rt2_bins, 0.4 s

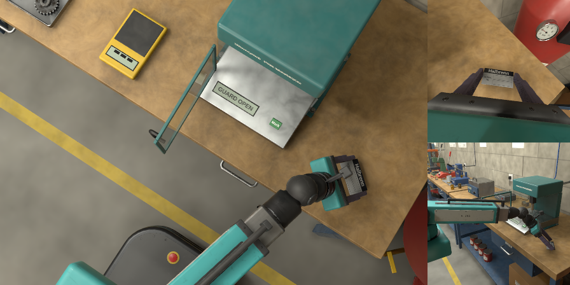R 719 -271 34, 51 -45 -73, -66 -75 0, 89. Camera 422 -31 1441, 12 9 -99, 54 -84 -1

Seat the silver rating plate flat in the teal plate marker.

0 123 181 170 135 148 153 98
